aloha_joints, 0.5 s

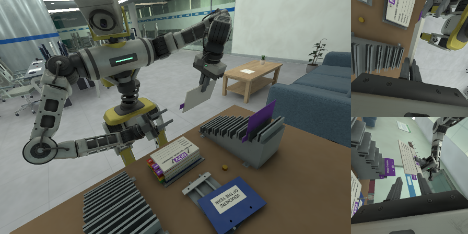R joints 40 36 -104 113 -108 -50 -155, 302 56 196, 45 81 37, -53 -9 84, 40. L joints 115 49 -109 106 -57 95 -31, 363 202 291, -32 -5 -95, -94 -8 32, 4. Torso joints 464. Base. Camera 795 -216 544, -71 45 -54, 59 80 -11
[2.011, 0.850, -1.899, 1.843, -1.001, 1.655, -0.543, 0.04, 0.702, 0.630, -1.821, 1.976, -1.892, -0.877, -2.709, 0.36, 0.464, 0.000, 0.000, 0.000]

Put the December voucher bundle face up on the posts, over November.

[1.877, 0.494, -1.842, 1.384, -0.683, 1.815, -0.483, 0.00, 0.811, 0.612, -1.801, 1.972, -1.989, -0.854, -2.667, 0.33, 0.465, 0.000, 0.000, 0.000]
